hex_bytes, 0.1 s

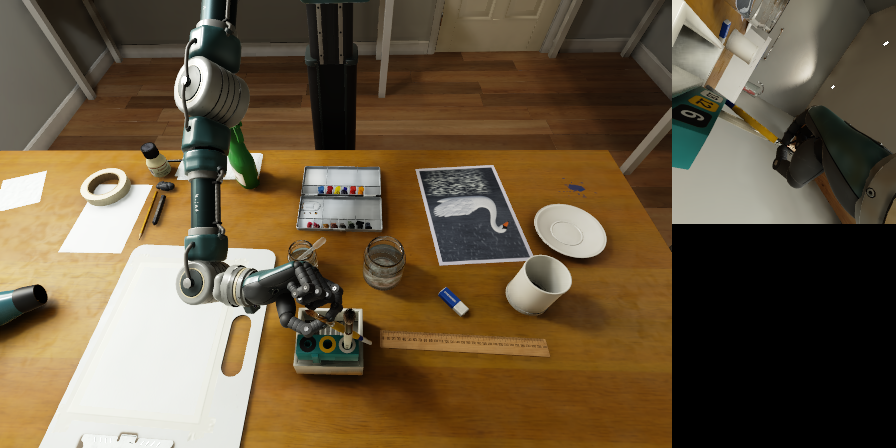R -21 493 189, 64 -8 -77, 74 -22 64, 0, tips 20 37 106, 19 54 108, 7 45 62, -10 43 55, -22 42 51. Base. Camera 685, -2 80 60, 100 3 0

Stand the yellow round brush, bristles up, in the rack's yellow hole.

7DA8097DA800800800FFF800800800800800800800800800800800800800800800800800800
